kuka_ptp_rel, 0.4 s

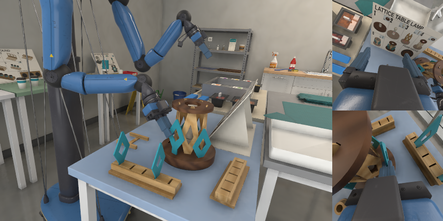R joints -15 -13 108 -36 -64 55, 477 -234 106, 60 -39 -69, -54 -84 0, 3. L joints -2 18 128 0 -105 0, 581 200 374, 65 -2 -76, -3 -100 0, 94. Torso joints 732. Camera 580 -894 409, -17 94 -31, 98 20 7

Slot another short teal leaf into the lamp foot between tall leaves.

R: PTP_REL {A1 0.02, A2 -0.03, A3 -1.84, A4 -0.55, A5 1.52, A6 1.23}
R: GRIP(0.2)
